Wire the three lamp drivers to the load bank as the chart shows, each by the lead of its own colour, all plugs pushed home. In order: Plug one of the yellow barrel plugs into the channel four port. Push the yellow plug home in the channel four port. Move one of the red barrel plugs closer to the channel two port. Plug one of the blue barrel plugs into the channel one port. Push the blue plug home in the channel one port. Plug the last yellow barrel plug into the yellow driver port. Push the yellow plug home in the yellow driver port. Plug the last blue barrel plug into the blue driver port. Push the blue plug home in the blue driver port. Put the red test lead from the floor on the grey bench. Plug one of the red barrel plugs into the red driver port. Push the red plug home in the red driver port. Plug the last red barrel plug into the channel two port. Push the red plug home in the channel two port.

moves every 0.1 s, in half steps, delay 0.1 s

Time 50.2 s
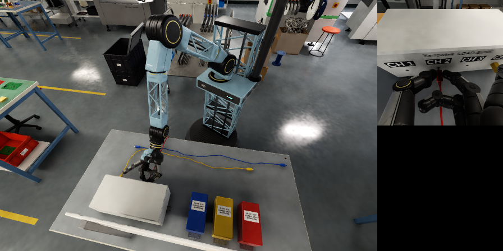C551 R440715328477564426405500530009t500482674i530626656m500515678r470475619e472566426

hold
hold
hold
hold
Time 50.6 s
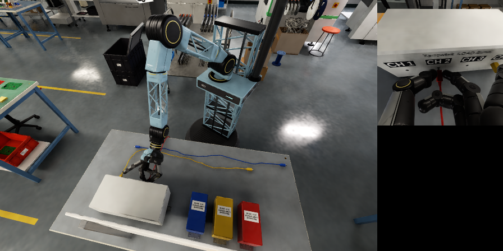C551 R440715328477564426405500530009t500482674i530626656m500515678r470475619e472566426

hold
hold
hold
hold
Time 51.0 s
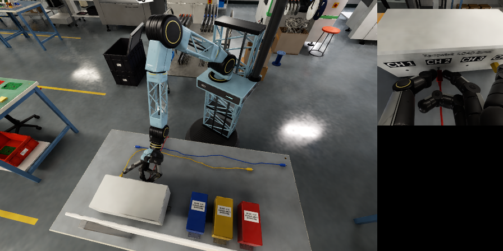C551 R440715328477564426405500530009t500482674i530626656m500515678r470475619e472566426

hold
hold
hold
hold
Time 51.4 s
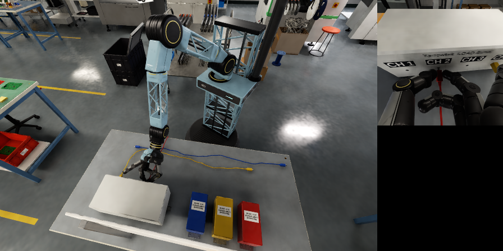C551 R440715328477564426405500530009t500482674i530626656m500514678r470475619e472566426

hold
hold
hold
hold
